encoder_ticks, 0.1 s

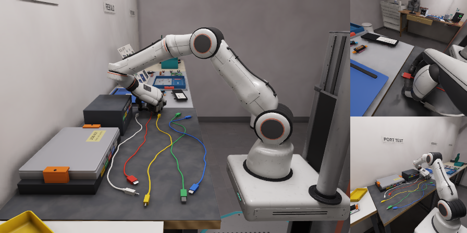R joints 27 38 76 -73 111 130, 508 -426 -2, 3 -44 -90, -100 -7 0, 13, tips 25 42 154, 25 91 156, 9 62 105, -14 57 94, -31 55 85. Torso joints 314. Base. Camera 411 783 417, -2 -94 -35, -100 2 0
2350,2481,2916,1215,3308,3533,13,25,42,154,25,91,156,9,62,105,-14,57,94,-31,55,85,314,0,0,2048

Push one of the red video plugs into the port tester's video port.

2349,2484,2916,1217,3305,3537,12,24,44,155,25,90,157,9,62,105,-14,57,93,-30,55,85,314,0,0,2048
